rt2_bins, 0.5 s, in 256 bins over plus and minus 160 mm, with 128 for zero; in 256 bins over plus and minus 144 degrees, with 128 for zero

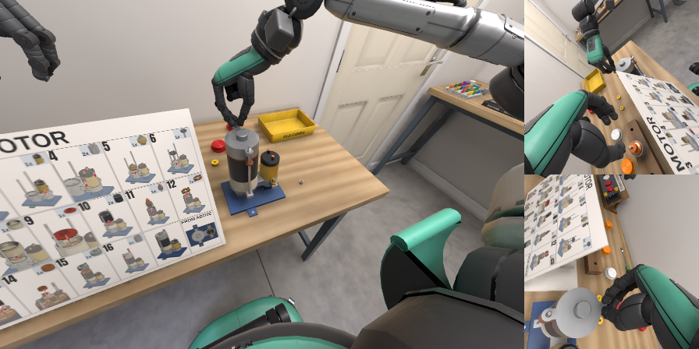R 466 -123 219, 1 -1 -100, 57 82 -1, 0, tips 16 38 124, 24 54 125, 6 53 124, -10 42 56, -22 41 51. L 494 163 327, 1 0 -100, -1 100 0, 36, tips 15 -21 124, 24 -73 125, 6 -72 125, -10 -40 66, -22 -39 59. Base. Camera 135 -33 422, 60 -30 -74, -39 -92 5

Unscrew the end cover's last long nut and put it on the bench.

0 129 129 128 128 128 181 255 127 127 128 129 127 128 128 128 128 128 129 128 128 128 128 128 128 128 128 128 128 157 128 128 128 128 128 128 128 128 128 128 128 128 128 128 128 128 128 128
